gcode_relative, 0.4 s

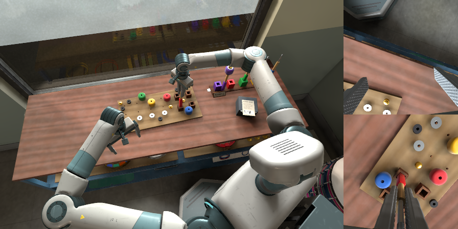R 656 -194 190, 0 0 -100, 100 4 0, 15. L 570 235 252, 0 0 -100, 0 100 0, 128. Base. Camera 143 285 1176, 39 -30 -87, -63 -77 -1

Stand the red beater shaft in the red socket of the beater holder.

T1 G91 G1 X-19.4 Y-9.1 Z89.6 A0.1 B-0.1 C8.2 S0.0
